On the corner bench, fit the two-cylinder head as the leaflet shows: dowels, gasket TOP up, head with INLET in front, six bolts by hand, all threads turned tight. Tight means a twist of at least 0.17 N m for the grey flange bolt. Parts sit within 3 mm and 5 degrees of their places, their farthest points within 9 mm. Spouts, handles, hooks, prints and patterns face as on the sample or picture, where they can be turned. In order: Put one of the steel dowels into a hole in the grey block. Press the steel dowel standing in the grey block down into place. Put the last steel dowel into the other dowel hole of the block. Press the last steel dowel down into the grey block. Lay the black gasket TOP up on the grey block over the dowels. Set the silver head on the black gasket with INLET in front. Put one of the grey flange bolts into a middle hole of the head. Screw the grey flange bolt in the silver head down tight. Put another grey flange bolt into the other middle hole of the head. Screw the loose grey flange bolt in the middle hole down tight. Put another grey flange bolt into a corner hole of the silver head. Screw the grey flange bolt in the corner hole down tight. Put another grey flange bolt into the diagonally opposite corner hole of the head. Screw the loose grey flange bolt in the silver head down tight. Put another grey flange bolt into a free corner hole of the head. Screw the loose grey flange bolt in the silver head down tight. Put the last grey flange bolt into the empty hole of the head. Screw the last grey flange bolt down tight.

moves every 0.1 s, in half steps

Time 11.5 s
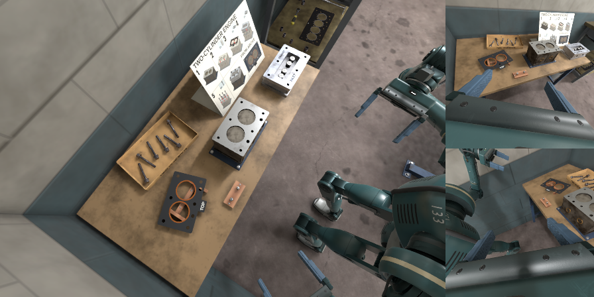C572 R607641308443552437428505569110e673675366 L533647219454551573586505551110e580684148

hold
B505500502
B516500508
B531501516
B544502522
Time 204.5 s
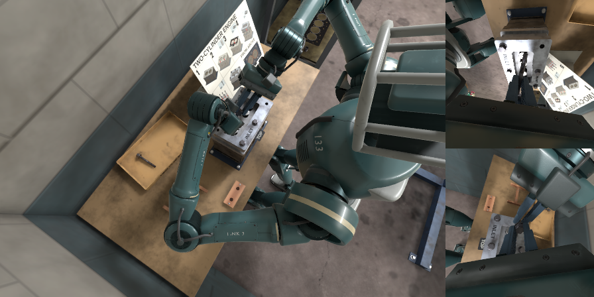C572 R510644324451574455413453518016e578614411 L506651320532590530431500572008e475641240

hold
hold
hold
L500500500500500500518
hold
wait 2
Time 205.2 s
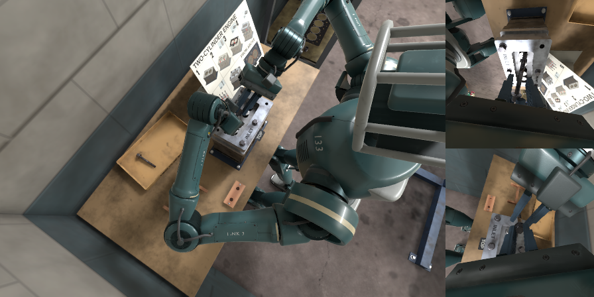C572 R510644324451575455413453518015e578614411 L506651320532590530431500572026e475641240

hold
hold
L494484495
Re500502500 L484454485e499464486
L459454478502504503500e503458473
L429484475503512510500
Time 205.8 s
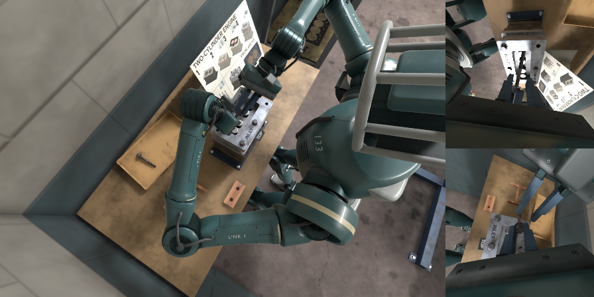C572 R511644324451574455413453518015e578615411 L501644317531590531431499573026e475635237

R497496502508492501500 L407520479503522518500
R494488505521480505500 L399550485506530525500
R488484504532466506500 L400566486507534530500
R480488500540452507500 L400570486505538531500
R475496496546442508500 L399574488505542534500
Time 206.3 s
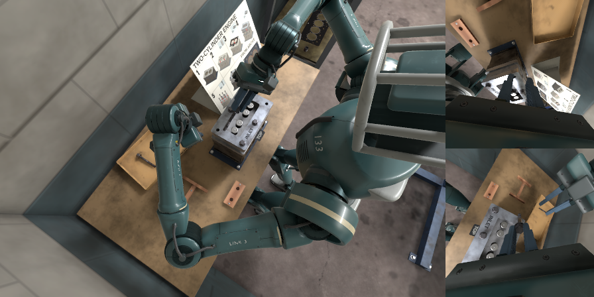C572 R508642324458582461415449485015e572611407 L475657312519594527457483589026e476641232

R475500496546438506500 L400576489502544536500
R479500495544436502500 L401576491500546537500
R480500497541434502500e457482455 L403576490499548538500
R479502498537432500500e461484454 L403576490496548538500
R479502498536432498500 L404576491493548535500
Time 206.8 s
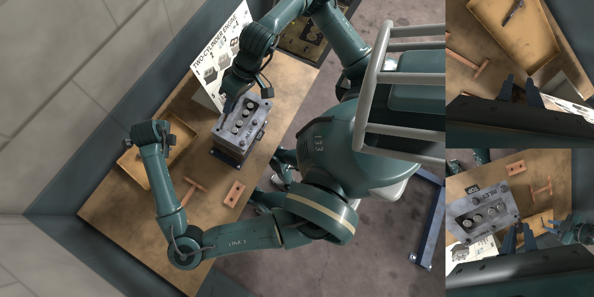C572 R502642324476594477447467422015e560607394 L448678308498598522507478597026e477646230

R480502497534430495500 L405578493492546533500
R479502495531428492500 L405578493491542532500
R476506495527430490500 L408578493491538529500
R475508496522434489500 L412580493491534524500
R480510497517444490500 L429572495491526519500
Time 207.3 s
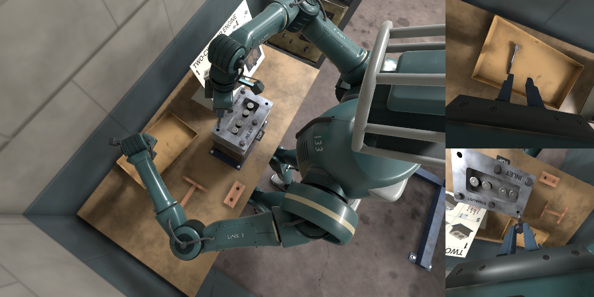C572 R496643322494600494507494400015e548607379 L422699304480597517547495588026e477652235

R486514498513458490500 L452562498495516514500
R490514497508474494500 L474542502497508510500
R494508499503488498500 L490518503
hold
L501500502500500500500
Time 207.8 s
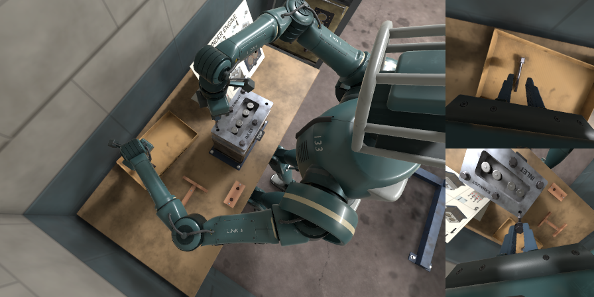C572 R493646322500600500529500404015e545609373 L415709304475596515554501584026e477655238

hold
hold
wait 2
R502508499
R503518500
R503524500
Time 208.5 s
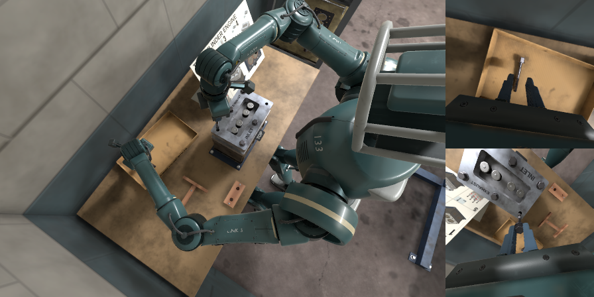C572 R494648322500600500528500404015e545610374 L415709304475596515555501584026e477655238

R502522499
R502522499
R502524499500498500500
R500532500500492500500
R500540500500486500500
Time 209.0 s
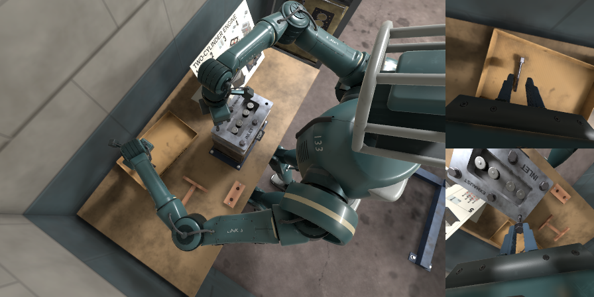C572 R494655322500600500531500405015e544613376 L415709304475596515555501584026e477655238

R500544500500482500500
R500544500500480500500
R500544500500480500500
R500544500500482500500
R500538500500490500500e497512502
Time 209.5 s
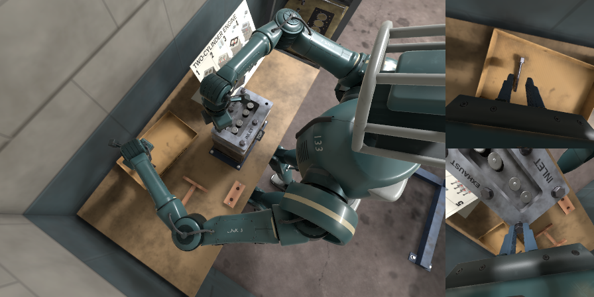C572 R494669322500600500548500412015e543620378 L415709304475596515555501584026e477655238

R500530500500496500500
R500514500
hold
hold
R501504502502516499500 L500500500
R501502502502536499500
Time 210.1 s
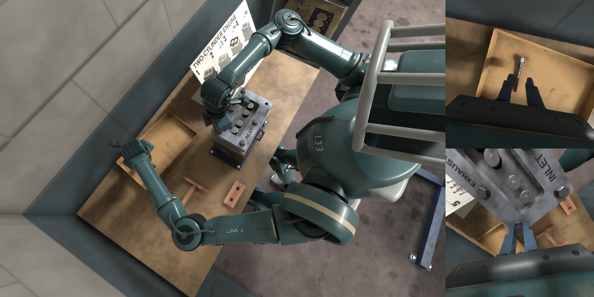C572 R494671322499600500545500411015e543621378 L415709304475596515555501584026e477655239

R501500502500570497500
R500498500500602497500
R502498499500616497500
R502498499500618497500
R502498499500618497500
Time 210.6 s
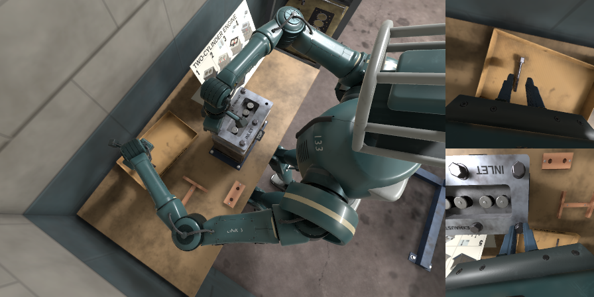C572 R494671322499600500457500410015e544618378 L415709304475596515555501584026e477655239

R502498499499618498500
R502498499499616498500e504478495
R502498499499616498500
R502498499499618498500
R502498499499618498500
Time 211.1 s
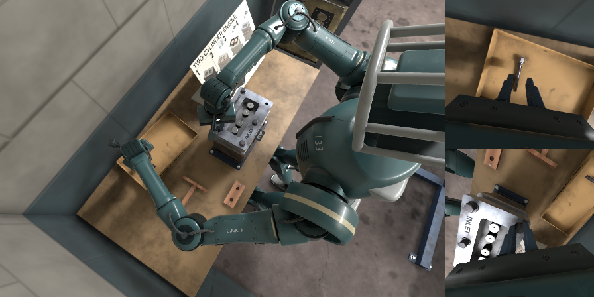C572 R494671322500600501401500488015e545613377 L415709304475596515555501584026e477655238

R502498499499616498500
R502498499499618498500
R500498500499618498500e507474490
R500498500499618498500
R500498500500618500500
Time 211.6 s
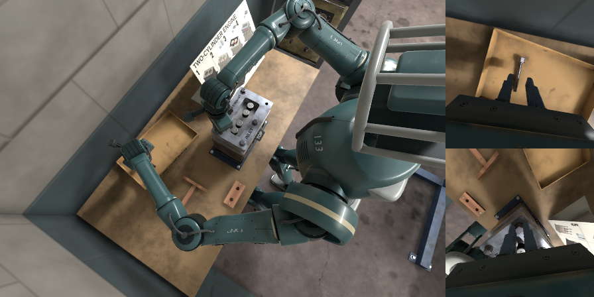C572 R494671322500600501456499590015e546607374 L415709304475596515555501584026e477655238

R500498500500618500500
R500498500500616500500
R500498500500616500500
R500498500500618500500
R500498500500616500500
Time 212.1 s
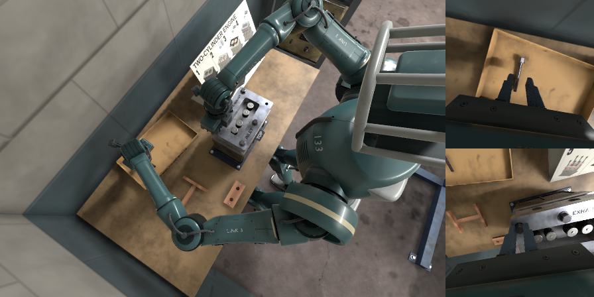C572 R494671322500600500562500579015e548601371 L415709304475596515555501584026e477655238

R500498500500616500500e511468477
R500498500500618500500
R500500500500618500500
R500500500500608500500
R500498500500566500500
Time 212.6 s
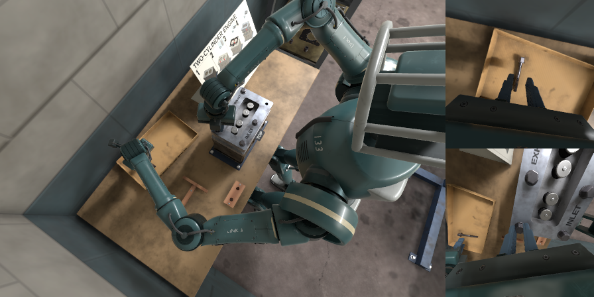C572 R494671322500600500598500481015e551593365 L415709304475596515555501584026e477655238

R500498500500524500500
hold
hold
R500500500500484500510
R500500500500462500500
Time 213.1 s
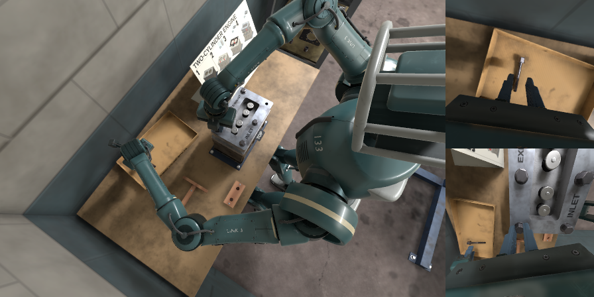C572 R494671322500600500597500476016e551592364 L415709304475596515555501584026e477655238

R500500500500430500500
R500500500500400500500
R500500500500388500500
R501500502500386500500
R500500500500386500500
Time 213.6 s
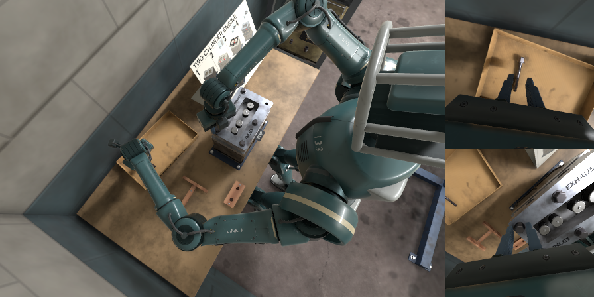C572 R494671322500600500579500561025e549599370 L415709304475596515555501584026e477655238

R500500500500386500500e493522515
R500500500500386500500
R502500499500386500500
R500500500498386501500
R500500500498386501500
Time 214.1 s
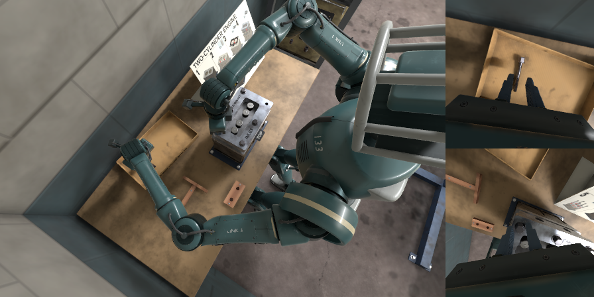C572 R494671321500600500483500599025e547606374 L415709304475596515555501584026e477655238

R500500500500384500500
R500500500500384500500e494516505
R500500500500386500500
R500500500500386500500
R500500500500386500500
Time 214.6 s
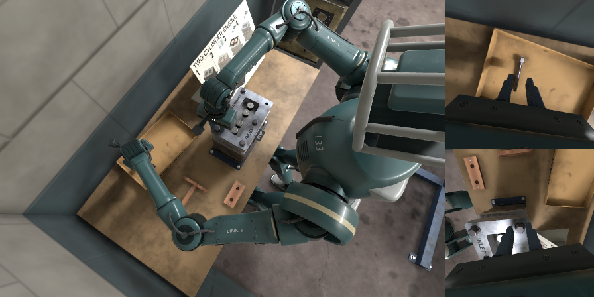C572 R494671322500600500404500529025e545612376 L415709304475596515555501584026e477655238

R500500500500386500500
R500500500500386500500
R500500500500386500500
R500500500498386501500
R500500500500384500500e500510503
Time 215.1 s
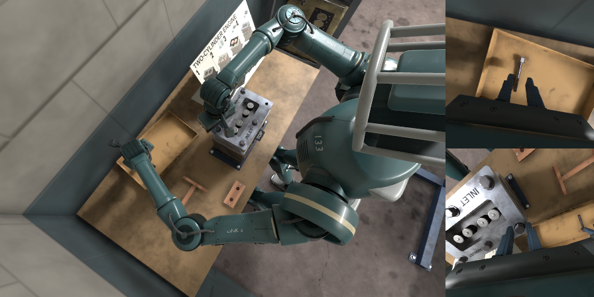C572 R494671321500600500422500437025e544618378 L415709304475596515555501584026e477655238

R500500500500384500500
R500500500500386500500
R500500500500386500500
R500500500500394500500
R500502500500434500500
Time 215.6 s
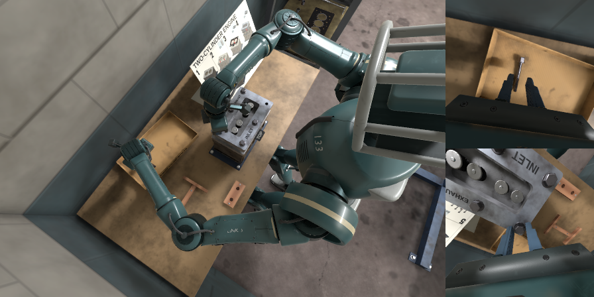C572 R494671322500600500529500404025e543621378 L415709304475596515555501584026e477655238

R500500500500476500500
hold
hold
R500500500500516500474
R500500500500538500500
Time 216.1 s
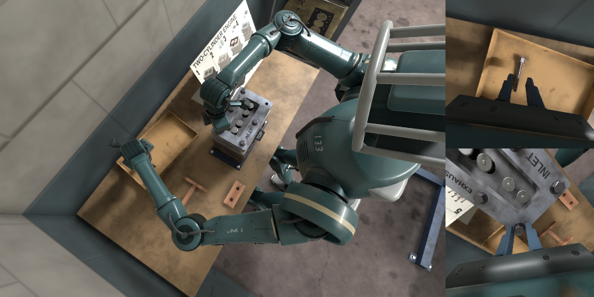C572 R494671322500600500535500406025e543621378 L415709304475596515555501584026e477655238

R500500500500572500500
R500500500500600500500e503482498
R500500500500612500500
R500500500500616500500
R500500500502616499500
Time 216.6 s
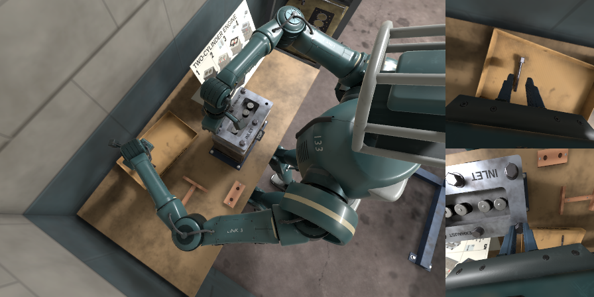C572 R494671322500600500447500415015e544618378 L415709304475596515555501584026e477655238

R500500500502616499500
R500500500500616500500
R500500500500616500500
R500500500500616497500e504478492
R500500500499616498500
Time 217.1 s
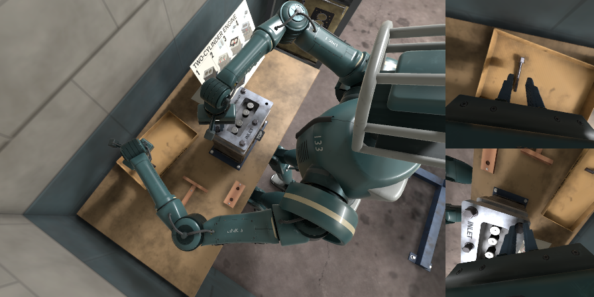C572 R494671322500600500400500509015e545613377 L415709304475596515555501584026e477655238

R500500500500616500500
R500500500502616499500
R500500500499616498500
R500500500499616498500
R500500500500616497500
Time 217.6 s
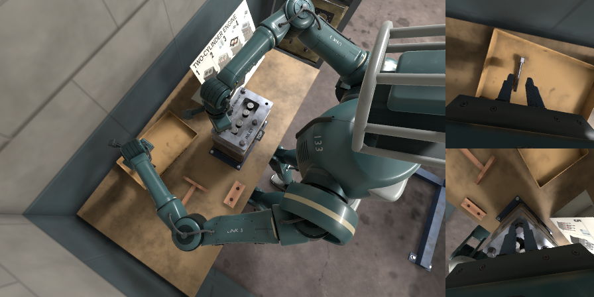C572 R494671322500600500464500593015e546608375 L415709304475596515555501584026e477655238

R502502499499618498500e507470485
R502502499500616500500
R502502499500616500500
R502502499499616498500
R502502499499616498500
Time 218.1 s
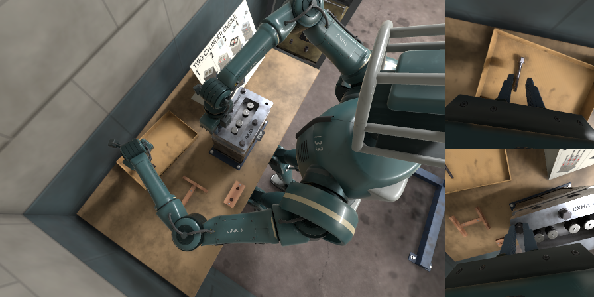C572 R494671322500600500568500574015e548600371 L415709304475596515555501584026e477655238

R502502499500616500500
R502502499499616498500
R502502499499616498500
R500502500502608499500
R500502500499566498500
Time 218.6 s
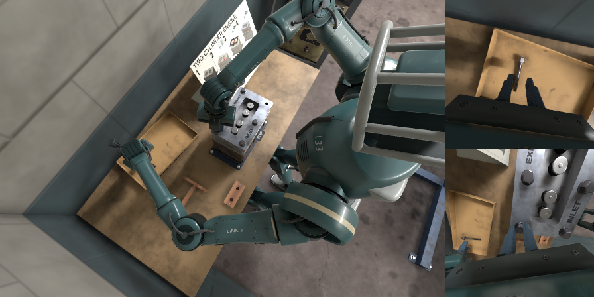C572 R494671322500600501597500474015e551593365 L415709304475596515555501584026e477655238

R500502500499522498500
R500502500500504500500
hold
hold
R500502500500482500510
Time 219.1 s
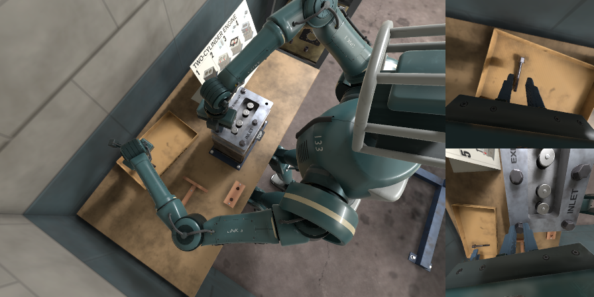C572 R494671322500600500593500464015e551592364 L415709304475596515555501584026e477655238

R500502500500462500500
R499500498500430500500
R500498500500400500500
R498498501500386500500
R500500500500384500500
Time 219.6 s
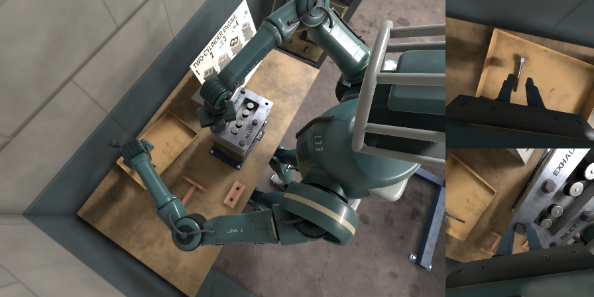C572 R494671322500600500593500536025e549598369 L415709304475596515555501584026e477655238

R500500500500384500500e493524518
R500500500500384500500
R500500500498384501500
R500500500498384501500
R500500500500384500500
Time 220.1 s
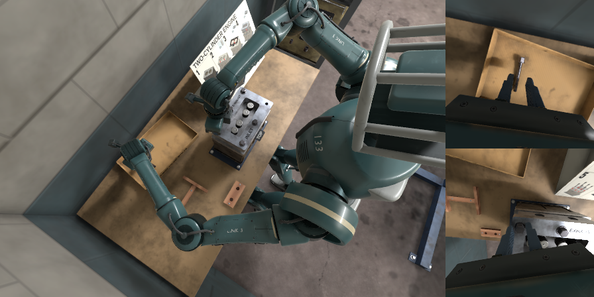C572 R494671322500600500509500600025e547605374 L415709304475596515555501584026e477655238

R500500500500384500500
R500500500500384500500e496518508
R500500500500384500500
R500500500498382501500
R498502501498382501500
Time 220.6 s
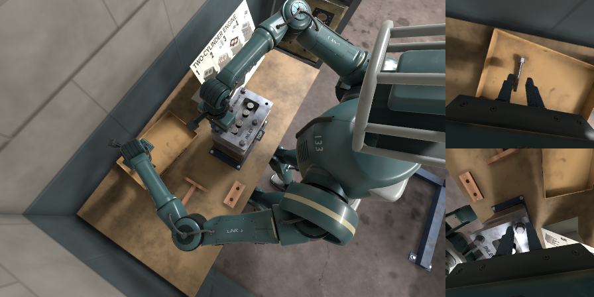C572 R494671321500600500421500561025e545612376 L415709304475596515555501584026e477655238

R500502500500384500500
R500500500500386500500
R500500500500384500500e498508501
R500500500500384500500
R499500498498384501500
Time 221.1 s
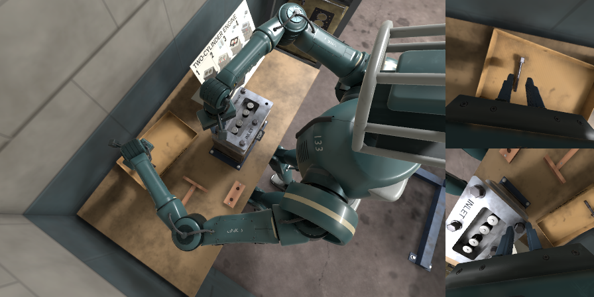C572 R494671322500600501415501447025e544616377 L415709304475596515555501584026e477655238

R500500500498384501500
R501500502501384502500
R500500500500384500500
R500500500500384500500
R500500500500392500500
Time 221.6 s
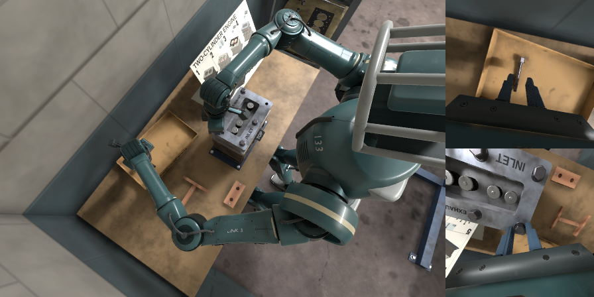C572 R494671322500600500510500401025e543621378 L415709304475596515555501584026e477655238

R500500500500432500500
R500500500500476500500
hold
hold
R500500500500516500474 L502514499502498499500
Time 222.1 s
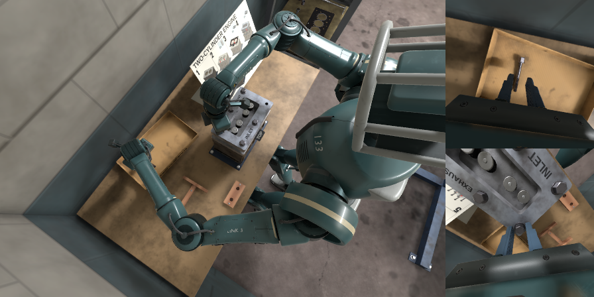C572 R494671322500600500539500408025e543622378 L415709304475596515555501584026e477655238

R500500500500538500500 L502528499502494499500
R500500500500570500500 L502534499502494499500
R500500500500600500500e503482498 L502532499502494499500
R500500500500614500500 L502532499
R500500500500616500500 L500530500
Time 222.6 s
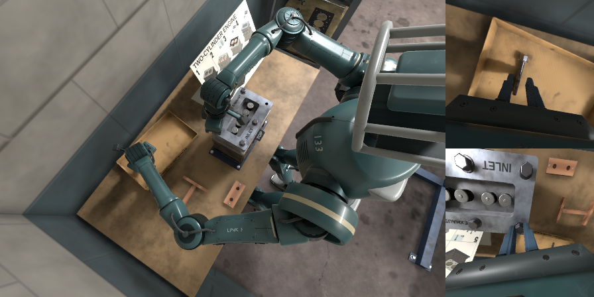C572 R494671322500600500468500405016e544619378 L416717304476596515550499586026e478659239

R500500500502616499500 L500530500
R500500500502616499500 L500528500
R500500500500616500500 L501516502
R500500500500618500500
R500500500500618500500e504478495
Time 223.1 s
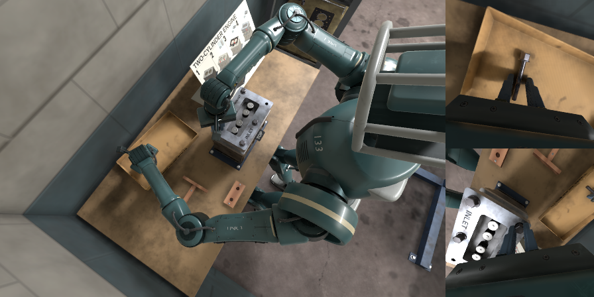C572 R494671322500600500401500487016e544615377 L416723304475596515551499586026e479661240

R500500500500616500500
R500500500499616498500
R500500500499616498500
R500500500502616499500
R500500500502616499500e506474488
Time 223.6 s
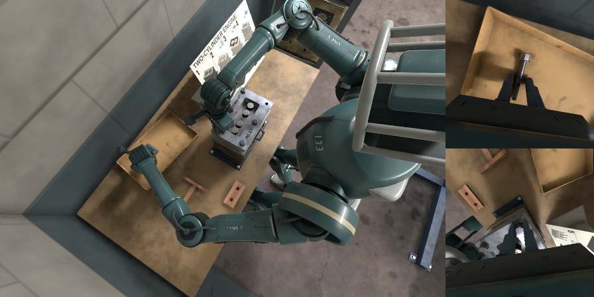C572 R494671322500600500444499583016e546610376 L416723304475596515551499586026e479661240

R500500500499616498500
R500500500499616498500
R500500500500616500500
R500500500500616500500
R500500500499616498500e507472482
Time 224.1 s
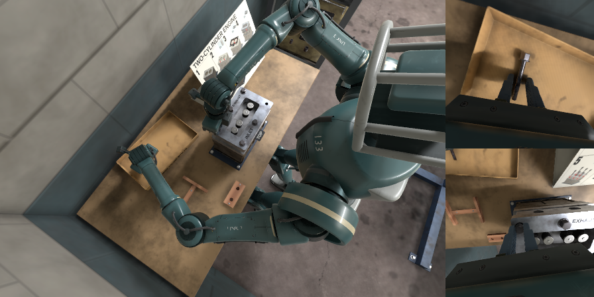C572 R494671322500600500550500587016e547603372 L416722304475596515551499586026e479661240

R500500500499616498500
R500500500500616500500
R500502500500616500500
R500502500500618500500
R500502500502610499500
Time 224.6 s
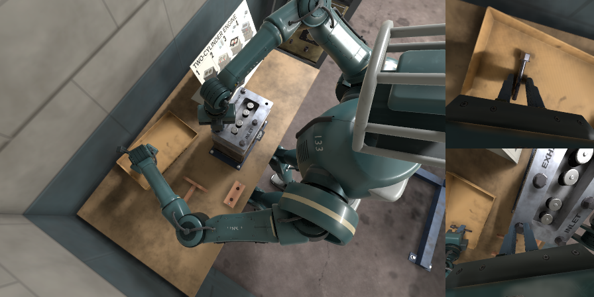C572 R494671322500600500600500494016e550595367 L416722304475596515551499586026e479661240

R500502500502566499500
R500502500500522500500
hold
hold
R500500500500482500510 L500500500500500500474
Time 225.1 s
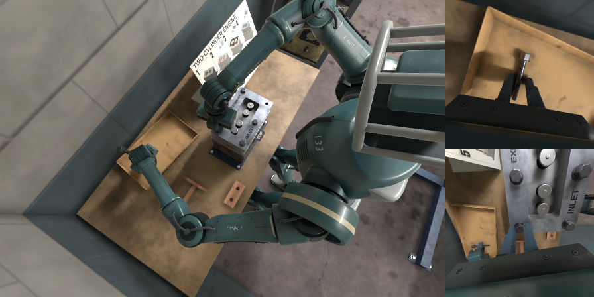C572 R494671322500600500593500464016e551593365 L416722304475596515551499586026e479661240

R500500500500462500500
R500500500500430500500
R500500500500398500500
R500500500500384500500
R500500500500384500500 L500494500
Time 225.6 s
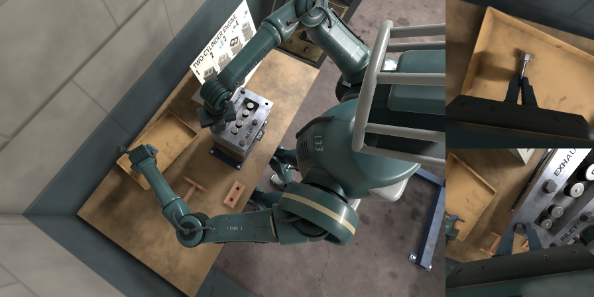C572 R494671321500600500593500537026e549599369 L416722304475596515550499586008e479661240

R500500500500384500500 L499468498
R500500500500384500500e493524515 L499438498
R500500500500384500500 L502422496
R500500500498384501500 L507418490
R500500500498384501500 L513418483
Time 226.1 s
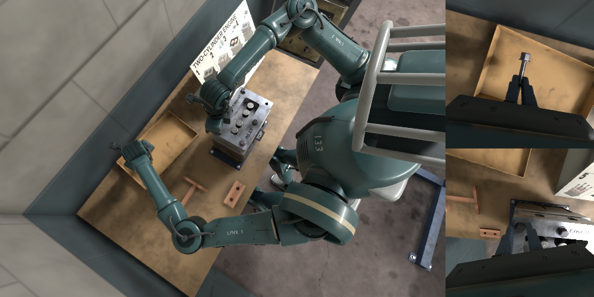C572 R494671322500600500508500600026e546606374 L416707302475596515550499586008e477654236

R500500500500384500500 L517422480
R502500499500384500500e496516505 L517430480
R500500500500384500500 L514444482
R500500500500384500500 L509468488
R500500500500384500500 L502490496498500501500
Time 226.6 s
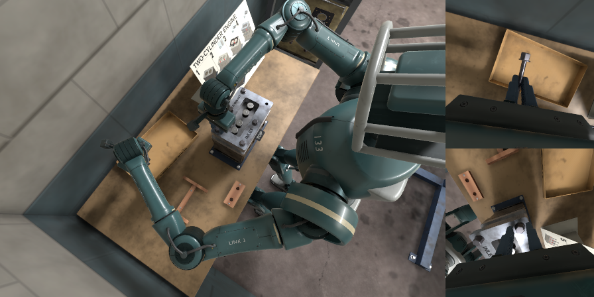C572 R494671322500600501414500552026e545612376 L421690298475596515550499586008e477648229

R500502500498384501500
R500500500498384501500
R500500500500384500500 L500500500
R500500500500382500500e496512501
R500500500500382500500
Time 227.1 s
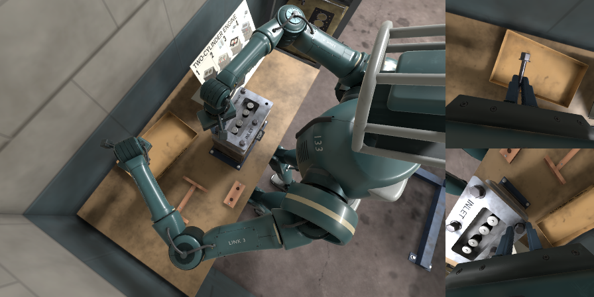C572 R494671321500600500416500446026e544617377 L420690298475596515550500586008e477648229

R500500500501384502500
R500500500500384500500
R500500500500384500500
R500500500500384500500
R500500500500392500500
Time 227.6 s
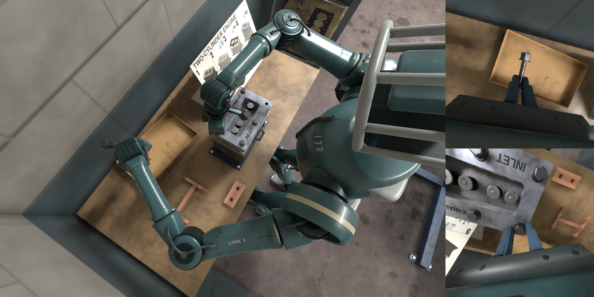C572 R494671322500600500511500401026e543621378 L420690298475596515550500586008e477648229

R500500500500432500500
hold
hold
R500500500500500500500
hold
R500500500500502500474
